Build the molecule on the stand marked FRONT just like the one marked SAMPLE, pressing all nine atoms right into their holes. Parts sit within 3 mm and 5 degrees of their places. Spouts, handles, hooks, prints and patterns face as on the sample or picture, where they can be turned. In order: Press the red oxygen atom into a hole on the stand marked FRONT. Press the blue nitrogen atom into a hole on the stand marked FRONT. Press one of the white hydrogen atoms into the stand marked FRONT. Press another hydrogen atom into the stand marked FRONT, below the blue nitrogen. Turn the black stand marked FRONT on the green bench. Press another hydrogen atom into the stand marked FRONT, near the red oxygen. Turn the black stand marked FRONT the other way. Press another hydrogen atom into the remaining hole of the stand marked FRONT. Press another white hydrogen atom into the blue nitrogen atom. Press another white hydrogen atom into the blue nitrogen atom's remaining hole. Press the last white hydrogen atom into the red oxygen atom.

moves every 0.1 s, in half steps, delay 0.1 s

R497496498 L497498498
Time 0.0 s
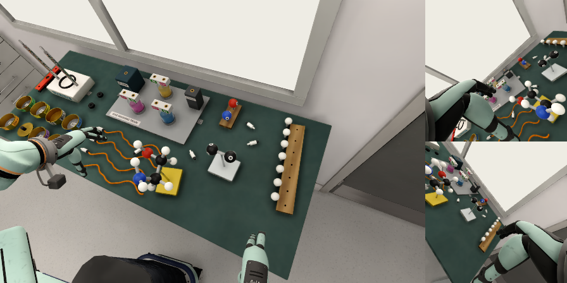C561 R504629251500600500526500597081t513490603i518589604m503590605e507645189 L412619311500600500474500403080t513510603i518411604m503410605e337605293

R495492496 L495492496
R496480495e499484494 L496480495e495474484
R496466492501500498500e497468488 L496466492501500498500e492454474
R493454490e495454484 L496454489e493444472
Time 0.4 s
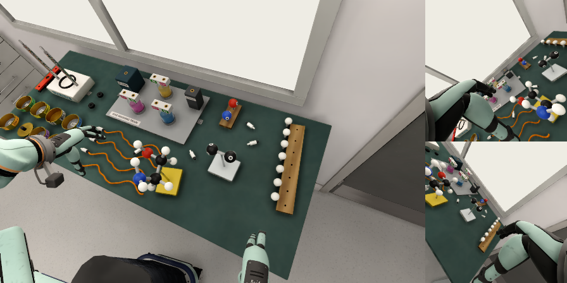C561 R504626251500600500526500597081t513490603i518589604m503590605e507644189 L412616311500600500474500403080t513510603i518411604m503410605e336602291

R494448491e495448486 L493450492e498446473
R497444498502500501500e495444494 L497444498e502448474
R497452500e498452493 L499452502e503454482
R497454500e496450489 L498456503502500501500e501454486
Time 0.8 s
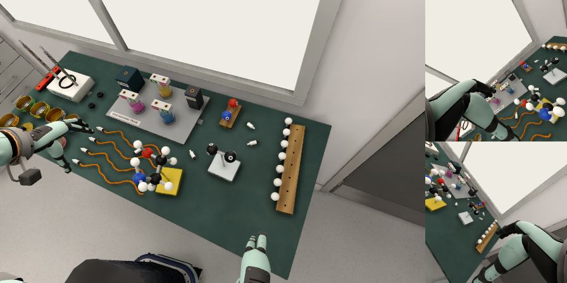C561 R504615249500600501526499597081t513490603i518589604m503590605e506632186 L412605309500600500474501403080t513510603i518411604m503410605e335590284

R497454500e495448486 L497458500e501454486
R497456498e495450486 L497458498501500498500e500456487
R495456496e495452486 L497456498e501458488
R496456499e496452489 L496458499e503460490
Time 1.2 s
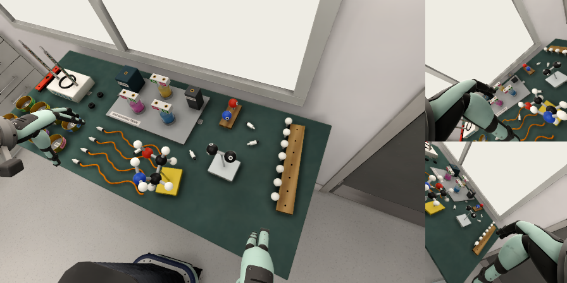C561 R504606250500600501526499597081t513490603i518589604m503590605e505621183 L412596310500600501474501403080t513510603i518411604m503410605e335579281

R497458500e496452492 L497460500e504462491
R499458502e497454490 L497462500e504462491
R497458500e496452492 L497460500500500500500e504462491
R498460499e496454492 L497460500e506462492
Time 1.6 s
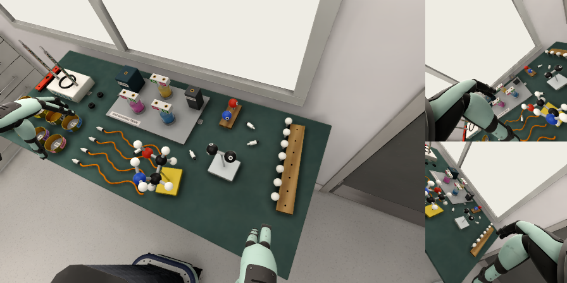C561 R504596250500600501526499597081t513490603i518589604m503590605e504608181 L412586310500600501474501403080t513510603i518411604m503410605e335568278

R496458499e496454492 L497460500e506462492
R497458500498500499500e496452492 L496460502e506464492
R499466502e498458493 L498468503498500499500e505466496
R496478502e502470491 L498480503e503472500
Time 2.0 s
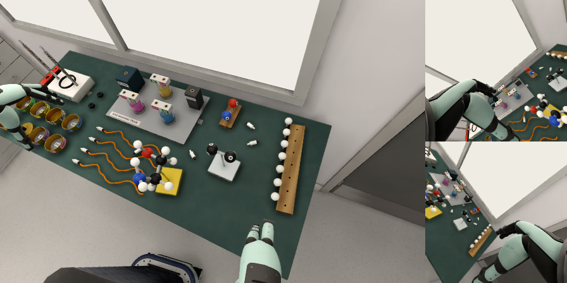C561 R504589251500600500526500597081t513490603i518589604m503590605e503600179 L412579310500600501474501404080t513510603i518411604m503410605e335561276

R497490500 L499490502500500500500
R498496499 L497498500
hold
hold
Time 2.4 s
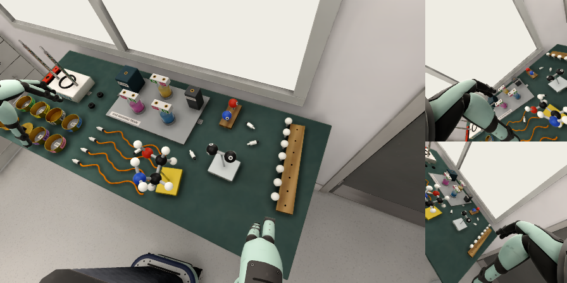C561 R504588251500600500526500597081t513490603i518589604m503590605e503596178 L412578311500600500474500403080t513510603i518411604m503410605e335558276

hold
R495494496
B501496502
B504487506
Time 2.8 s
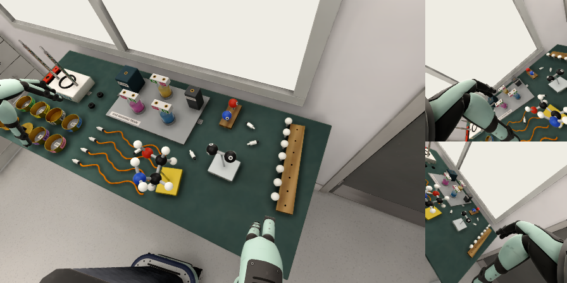C561 R504587251500600500526500597081t513490603i518589604m503590605e503596178 L412578311500600500474500403080t513510603i518411604m503410605e335558276

B507477511
B509468515
B512459518
B514452522
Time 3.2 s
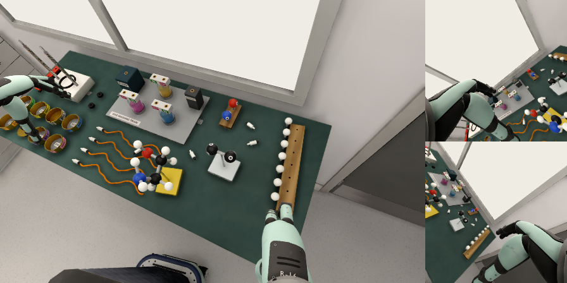C561 R515587257500600500522500598081t513490603i518589604m503590605e518596185 L421578313500600500478500402080t513510603i518411604m503410605e347558275

L505496496 B516446525
B518442527
B519439528
B519437529
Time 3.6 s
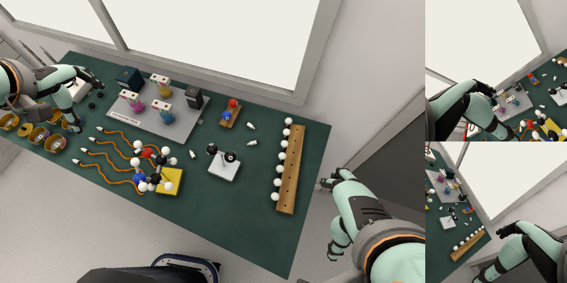C561 R535587268500600500515500599081t513490603i518589604m503590605e538596194 L436578317500600500485500401080t513510603i518411604m503410605e362558274

B519437529
B519439529
B518441527
B516446525
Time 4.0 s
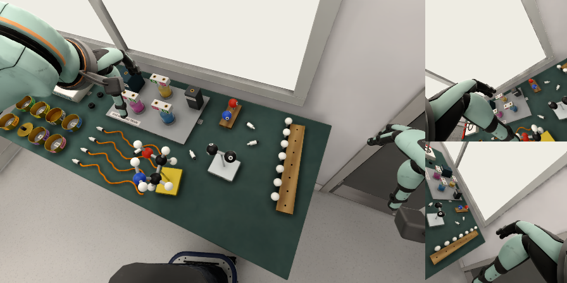C561 R560588286500600500505500600081t513490603i518589604m503590605e573596214 L457578325500600500495500400080t513510603i518411604m503410605e389558274

B514453522
B512460519
B510468515
B507477510
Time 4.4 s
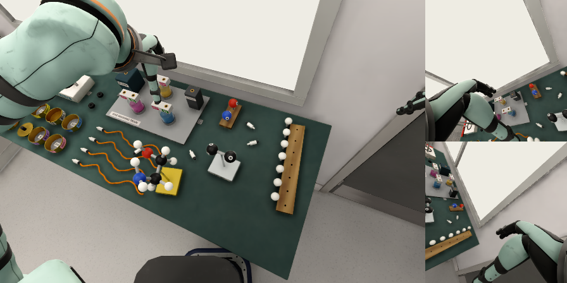C561 R573588296500600500499500600081t513490603i518589604m503590605e588596225 L468578330500600500500500400080t513510603i518411604m503410605e400558275

B504487506
hold
hold
hold
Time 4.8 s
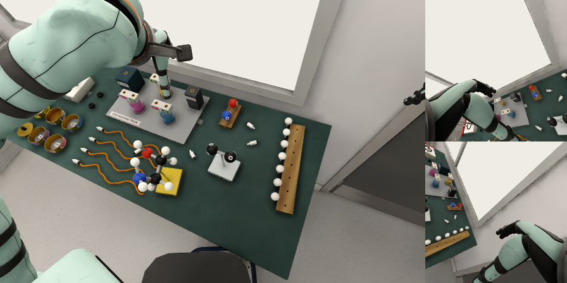C561 R576587300500600500498500600081t513490603i518589604m503590605e594596230 L470578331500600500502500400080t513510603i518411604m503410605e405558276

hold
hold
hold
hold
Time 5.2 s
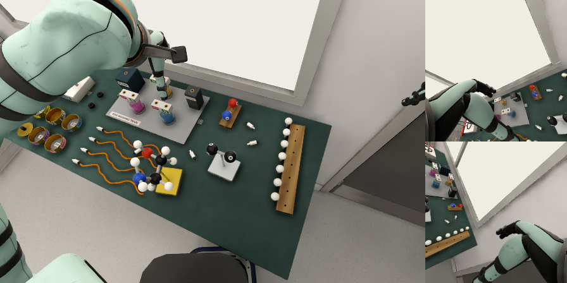C561 R575587299500600500498500600081t513490603i518589604m503590605e594596229 L470578331500600500502500400080t513510603i518411604m503410605e406558276

hold
hold
R490500500t500504501i500496501m500496500 L495500496t500496501i500504501m500504500
R492510507t500510501i500490501m500490500 L500508497t500490501i500510501m500510500
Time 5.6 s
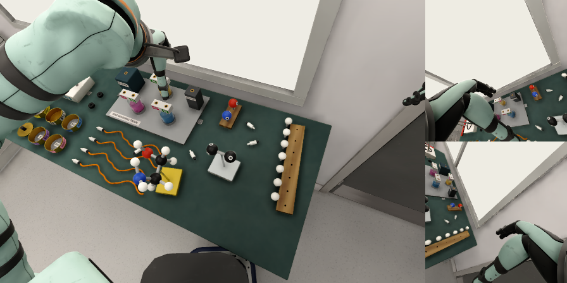C561 R575587300500600500498500600081t513490603i518589604m503590605e594596229 L470578331500600500502500400080t513510603i518411604m503411605e406558276

R503526520504504505500t500511501i500488501m500488500 L503518500498502503500t500489501i500512501m500512500
R513540530504510511500t500513500i500488500m500488500 L504526501495506504500t500487500i500512500m500512500
R529554534507514518500t500504500i500501500m500499500 L507534500494508505500t500498500i500500499m500501500
R541564538509518522500t500506500i500497500m500498500 L504538501494508505500t500492500i500504500m500502500
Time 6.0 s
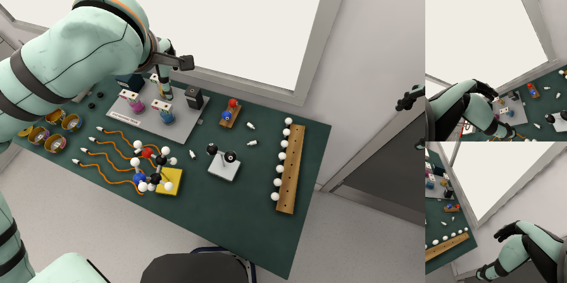C561 R578597306492600503504497600060t513504605i518575606m503576605e596601228 L471584331497600497498497400060t513497605i518425605m504424605e406560278

R547570540509520522500t500503500m500498500 L504540498494508505500t500497500i500503500m500504500
R547572540509520522500t500504500i500497500m500495500 L504540498492508507500t500494500m500503500
R544572545509520522500i500496500m500495500 L504540498492510507500t500489500i500507500m500504500
R538576549507520520500t500503500i500499500m500499500 L504540498492510507500t500501500i500501500m500501500
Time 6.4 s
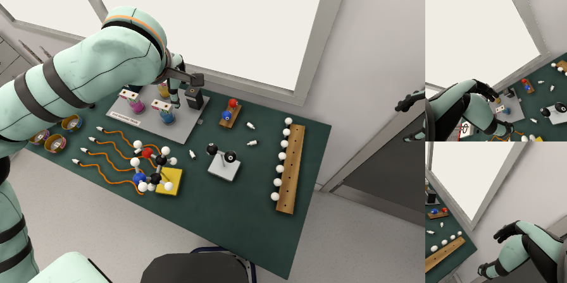C561 R587611315478597510518494598055t513506605i518574606m503574605e598608226 L473592332492599493493492401054t513493605i518428605m504426605e407563281

R531578551507518518500t500510500i500494500m500498500 L504540498492508507500t500502500m500502500
R523578552507516518500t500499500i500501500m500499500 L506542499492508504500
R515578556507516518500t500505500i500496500m500496500 L506542499492510504500
R505576556506514515500t500496500i500501500m500499500e495476524 L504540498494510505500
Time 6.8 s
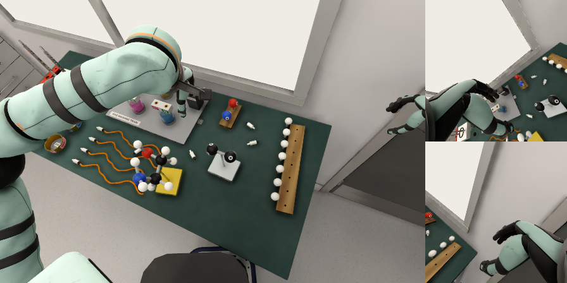C561 R593629327466593517531494595048t513511605i518571606m504572605e598612226 L474602332487598487486486402052t513493605i518428605m504427605e407567285

R498564549504510511500 L502534497494506505500
R493552540504506508500i500501500e488456533 L501528498495506504500
R494546535505506506500e495488534 L502526497498506503500
R489552542504508505500e506550539 L502530497496506505500
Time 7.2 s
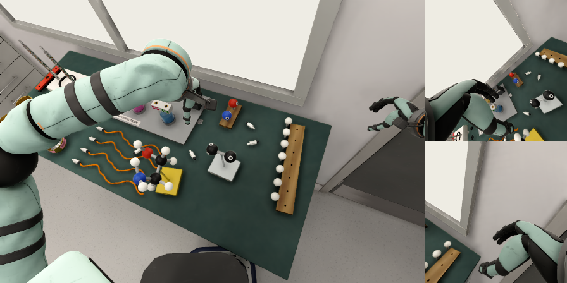C561 R593644338460589522538494592050t513508605i518571606m504571605e597604232 L475610332483597484482481404052t513493605i518428605m504428605e409571287

R472562554504506505500 L504536498494508505500
R459568562504504505500 L506542499492508504500
R451566561502502504500 L506542499494508505500
R442560557503500502500 L504540498494508505500
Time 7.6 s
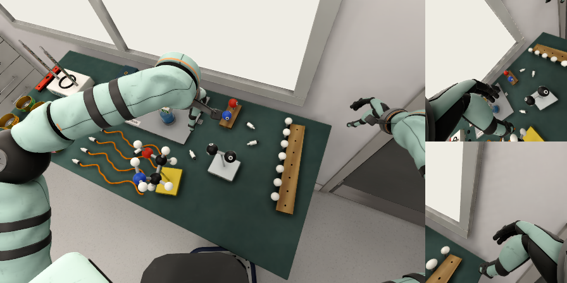C561 R587658351457587525541494591051t513508605i518571606m504571605e597619242 L477619332478596481477476406052t513493605i518428605m504428605e410575290

R435554553 L502540497495508504500
R430550553504498498500 L502540497495508504500
R427546550505496496500 L504540498494508505500
R421540548506494495500 L504540501494508505500
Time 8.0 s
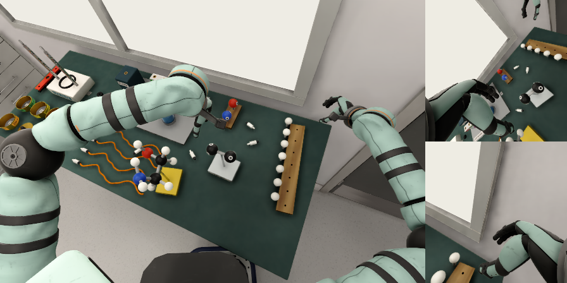C561 R571672365457586526539492592051t513508605i518571606m504571605e590636258 L478630332472593477472470409052t513493605i518428605m504428605e413581294

R418536546505494494500 L506540502495508504500
R415530543505492494500 L506540502495506504500
R410524543506492492500 L505542504492506504500
R409520541506490492500 L505540506494508505500
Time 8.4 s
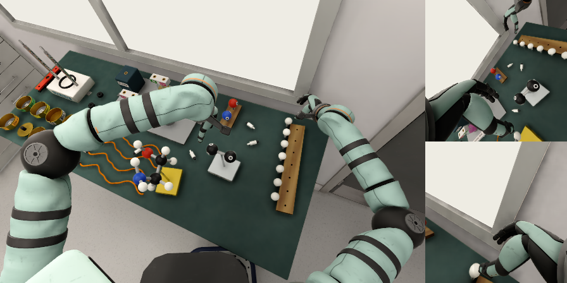C561 R555679375459587527534487593051t513508605i518571606m504571605e584643267 L479638333468591475469465412052t513493605i518428605m504428605e415586295

R406516539506490492500 L507542508494508505500
R404512538507488490500 L508544509495506504500
R404508538507488488500 L509544512495506504500
R402504537507488488500 L508544513492506504500
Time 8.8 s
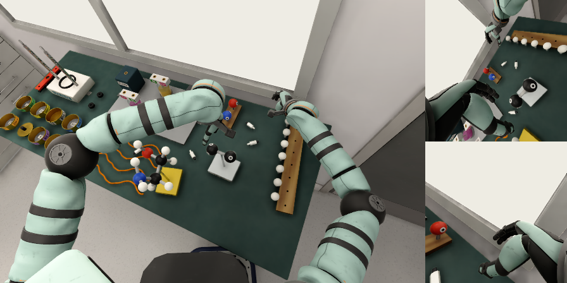C561 R534683384463589527525481595051t513508605i518571606m504571605e572649278 L481648335464589472465459416052t513493605i518428605m504428605e420593297

R402502537508488489500 L509546514492506504500
R405502536508486489500 L509548514494506505500
R408502533508486489500 L506546515494506505500
R420504527507490490500 L503542510495506504500
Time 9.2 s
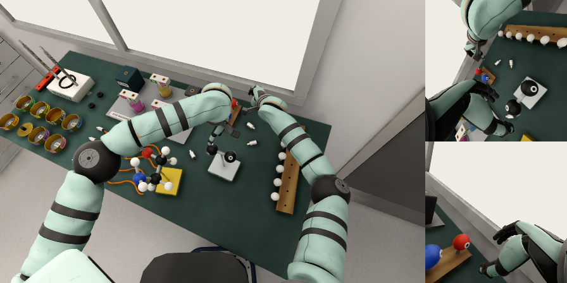C561 R514685393468590528513474596051t513508605i518571606m504571605e556651289 L483659339459585468464452420052t513493605i518428605m504428605e427603298

R436506522506492492500 L499536504496506502500
R456508515504494495500 L496528499
R474508508 L494522495499502502500
R488508503 L494512495
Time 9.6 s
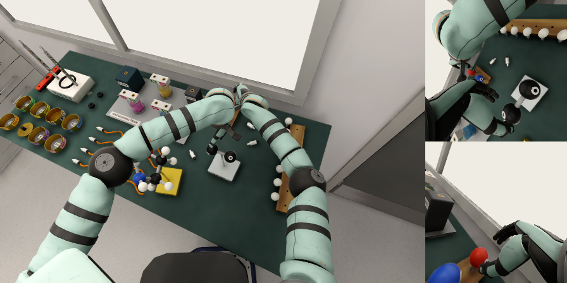C561 R501688398471591530506471596051t513508605i518571606m504571605e542650295 L483668341456583466462449423052t513493605i518428605m504428605e431610297

R494504501 L495506494
R497500498
hold
hold
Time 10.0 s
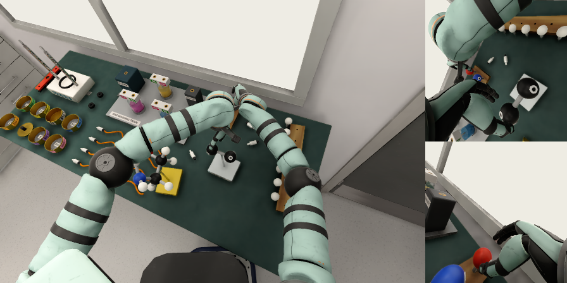C561 R501689399471591530506471595051t513508605i518571606m504571605e541650295 L483669340455583466462448423052t513493605i518428605m504428605e431611298

hold
hold
L495496496
R498492493 L495494494
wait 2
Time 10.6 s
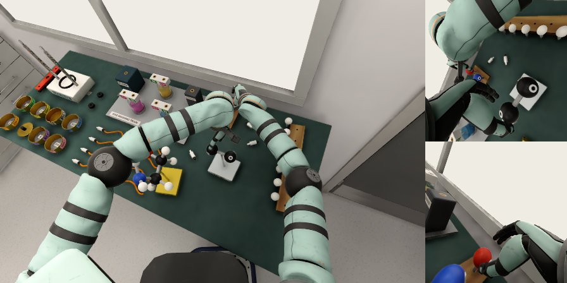C561 R500689399471591530506471595051t513508605i518571606m504571605e541650295 L483668340456583466462449423052t513493605i518428605m504428605e430610298

hold
R498510496t500505500i500496500m500495500 L494510491t500496500i500505500m500505500
R495524496501498498500 L494522485
R494526498m500495500 L491522486i500505500m500505500
R493516500t500504500i500495500m500495500 L490514490t500496500i500505500m500505500
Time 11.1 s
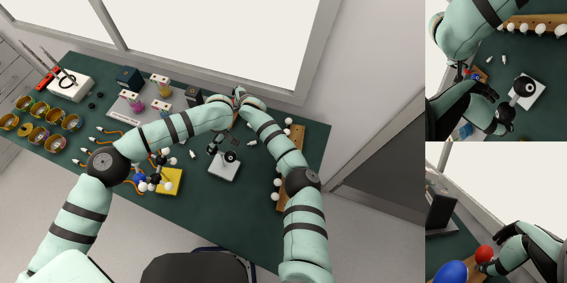C561 R500693399471591530505470595043t513512605i518568606m504567605e539652295 L482672338455583467462449423046t513490605i518432605m504432605e428612299

R496506499t500504500i500495500m500495500 L492506494t500496500i500505500m500505500
Rt500504500i500495500m500495500 Lt500496500i500505500m500505500
Rt500504500i500494500m500495500 Lt500496500i500505500m500505500
Rt500504500i500494500m500495500 Lt500496500i500505500m500501500
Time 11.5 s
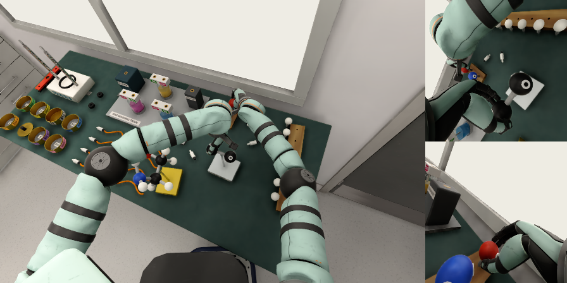C561 R500695399471591530505470595035t513515605i518563606m504562605e538652295 L481674338456583466462449423037t513486605i518437605m504436606e427612299

Rt500500499i500499500m500495500 Lt500495500i500500499
Rm500495500 Lt500495500i500499500
Rt500504499i500495499m500499499 Lt500496499i500504499m500503499
Rt500511499i500491498m500498499 Lt500492498i500510498m500506498
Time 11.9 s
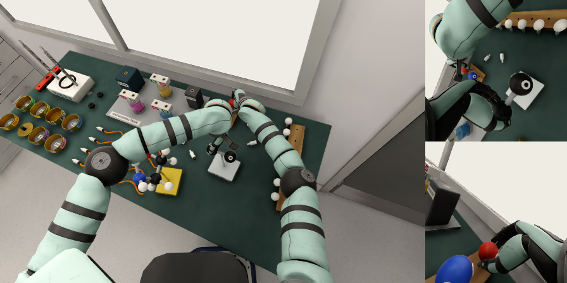C561 R500695399471591530505470595033t513515604i518562606m504558606e538652295 L481674338456583466462449423034t513483605i518437605m504436606e427612299

R496496495t501512498 Lt501486496i500514497m500508498
Rt501513498i500492498m500497499 Lt501485496
Rt501513498i499491498 L498496496
hold
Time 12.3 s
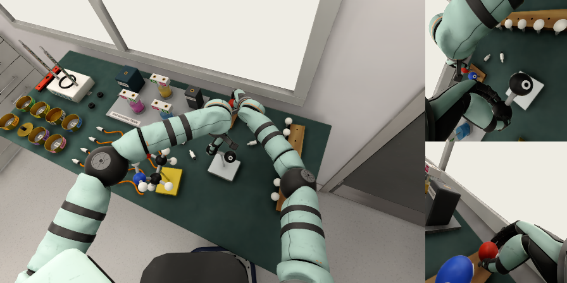C561 R500695399471591530505470595030t513517604i518560605m504558605e538652295 L481674338456583466462448423030t513482604i518441605m503439605e427612299

Rt501513498 Lt501485497
Rt502514497i500490498
R498492496m500496499
R498486496
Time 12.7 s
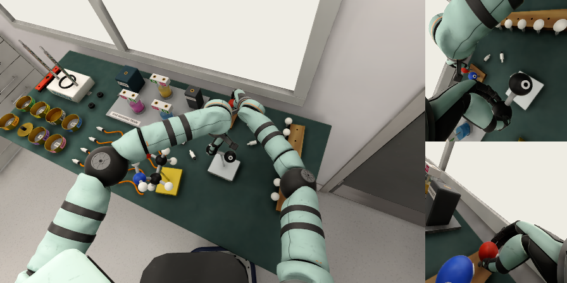C561 R500695399471591530505471595029t512517605i518560605m503558605e538652295 L481674338456583466462449423030t513482604i518441605m503439605e427612299

R500470497501498498500t502514497
R505450496502498494500t502515497i499489498
R520444493504496485500e529474504 L498496496500500500500
R544454491506492475500i499489497
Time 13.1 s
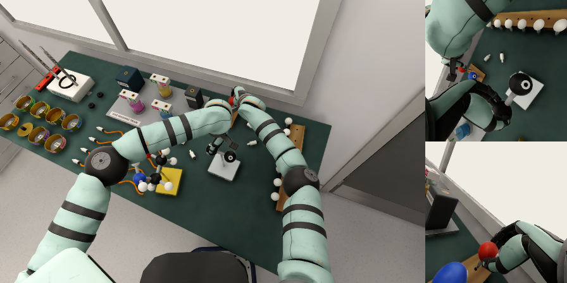C561 R500689399473591530504470595029t513517604i518560606m503557605e541650295 L481674338455583466462448423030t513482604i518441605m503439605e427612299

R560468487510490467500t502516496i499488497
R562476481511492466500t502517496m500496498
R558484473511494466500
R549488464512496464500
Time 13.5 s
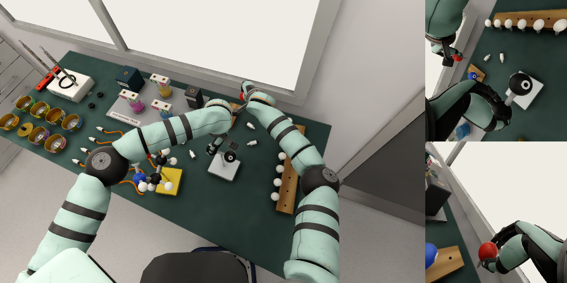C561 R513682397492593535491464593028t513517604i518559606m503557605e551646293 L481674338455583466462448423030t513482604i518441605m503439605e427612299

R542490454514496465500
R534492445515498466500
R526496439515500466500
R518496433515500466500
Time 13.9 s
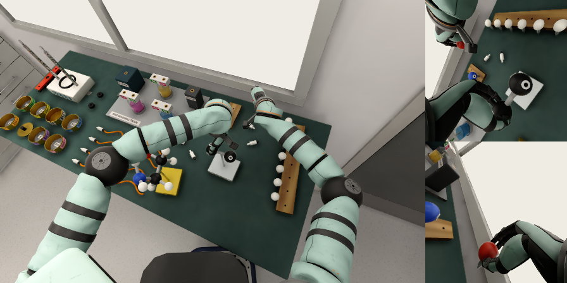C561 R523680388515588545478459589028t513517604i518559606m503557605e563649286 L481674338455583466462448423030t513482604i518441605m503439605e427612299

R513494430515502466500
R507494428515504466500e526518465
R499492424515504466500
R495490421512506467500
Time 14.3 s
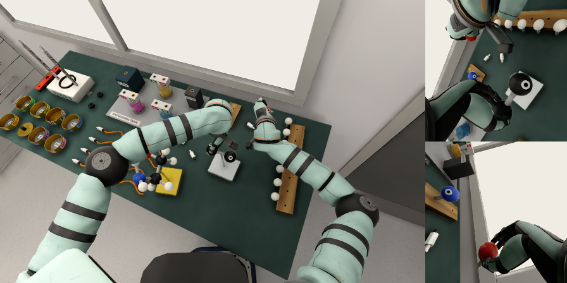C561 R528679372539574555467455583028t513517604i518559606m503557605e572654275 L481674338455583466462448423030t513482604i518441605m503439605e427612299

R489488422511508466500
R482484421511508466500
R476482419508510466500e485532486
R470480420506510465500
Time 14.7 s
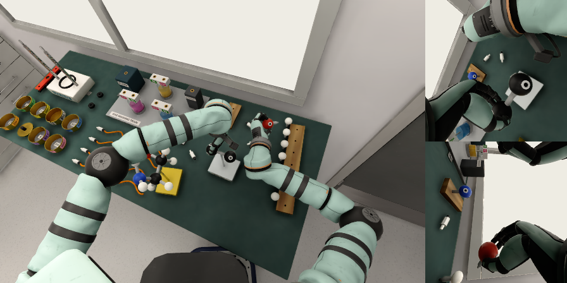C561 R526676357556559558461457581028t513517604i518559606m503557605e572660270 L481674338455583466462448423030t513482604i518441605m503439605e427612299

R462476421504510465500
R453472422501508466500
R445472423498506466500
R437472427495504466500e434544511
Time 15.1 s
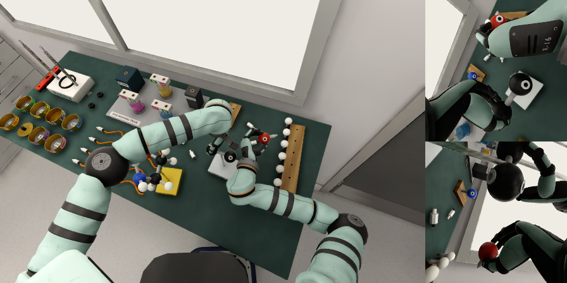C561 R519671340573540556456465583028t513517604i518559606m503557605e566668268 L481674338455583466462448423030t513482604i518441605m503439605e427612299

R429472431491500468500e425540513
R421474438486496472500e416538512
R417480447484492475500e414530511
R415488456480486477500e417524510
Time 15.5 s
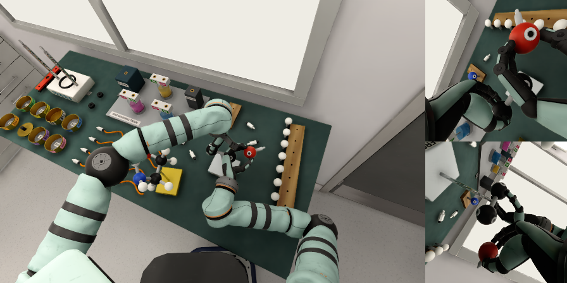C561 R505665325580526554449482584028t513517604i518559606m503557605e550678270 L481674338455583466462448423030t513482604i518441605m503439605e427612299

R420496467477482480500e427516507
R424506478476480482500e440510507 Lt502485496i498511497m501507498
R430512487475476486500e451502508
R434516491476474489500e462498511
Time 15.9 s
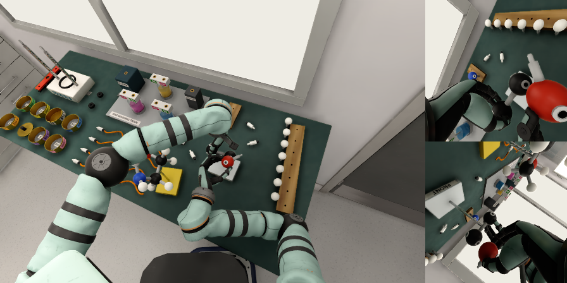C561 R488665318577523560438504578028t513517604i518559606m503557605e534682271 L481674337455583466462448423030t513482604i518441605m503439605e427612299

R438518496474474491500e468494513
R440520500474474491500e472490514
R446522502476476492500e480486517
R452522504479476492500
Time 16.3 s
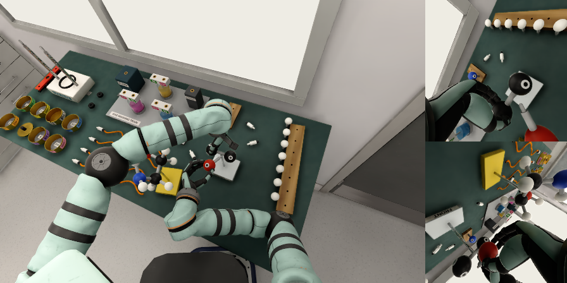C561 R472670318565531570424525560028t513517604i518559606m503557605e525680274 L481674338455583466462448423030t513482604i517441605m504439605e427612299

R462516504482480491500
R474512505485484494500
R485506506491488496500
R498500506
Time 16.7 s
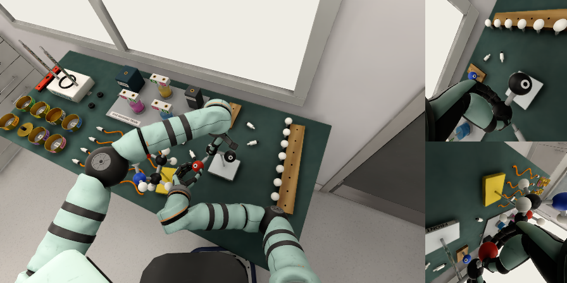C561 R465674320558536573419536546028t513517604i518559606m503557605e523678277 L481674338455583466462448423030t513482604i517441605m504439605e427612299

hold
R501498498500498500500
hold
R500496497500500500500m501497500
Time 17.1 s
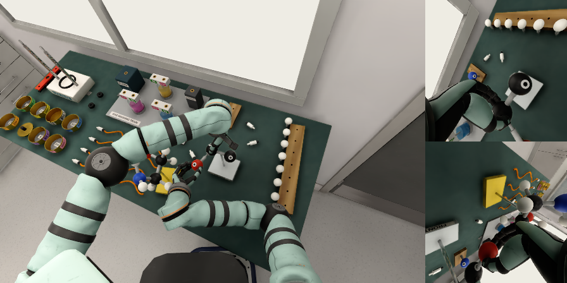C561 R464675321556537574418538543028t513517604i518559606m503557605e524677278 L481674338455583466462448423030t513482604i517441605m504439605e427612299

hold
hold
hold
hold
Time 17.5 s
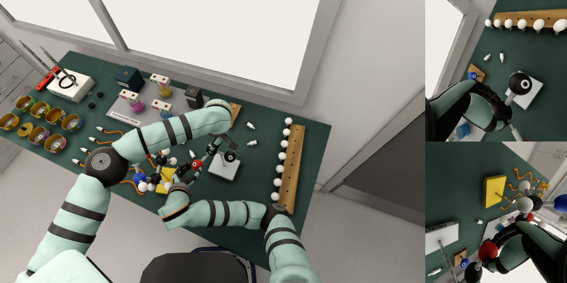C561 R464675321556537574418538543028t513517604i518559606m504557605e524677278 L481674338455583466462448423030t513482604i517441605m504439605e427612299

R500498500
hold
R501498498
Lt500485497i500511498
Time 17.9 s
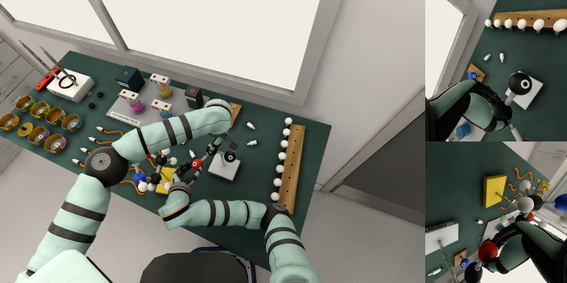C561 R464675321556537574418538543028t513517604i518559606m504557605e524677278 L481674338455583466462448423030t513482604i517441605m504439605e427612299

hold
R500496497502500501500
R495498496512502504500
R494500495521502506500
R497500498515502504500
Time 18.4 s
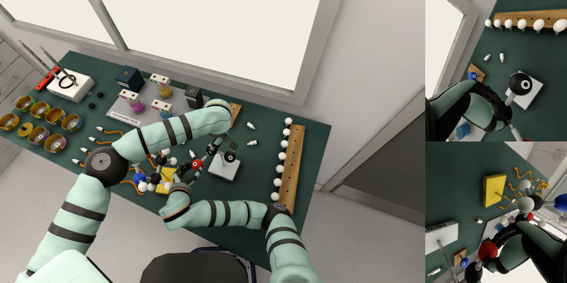C561 R464675321556535575418535545028t513517604i518559606m504557605e525677278 L481674338455583466462448423030t513482604i517441605m504439605e427612299

R503498502
R505498504
R506498505
hold
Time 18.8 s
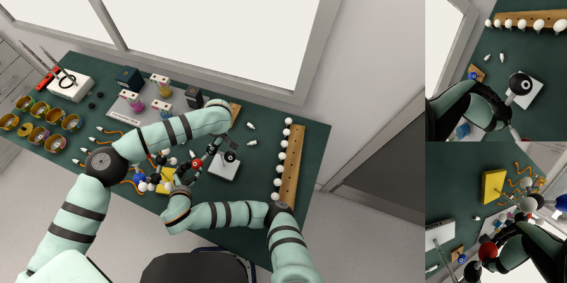C561 R464675322556531577418531547028t513517604i518559606m504557605e527676279 L481674338456583466462448423030t513482604i517441605m504439605e427612299

hold
hold
R508494503497500500500t503523494i499483495m500494498 L494498491t501478493i500517495m500510497
R512494507497498500500t503525492i499482494m500493497 L490498487501502498500t502473491i500520494m500511497
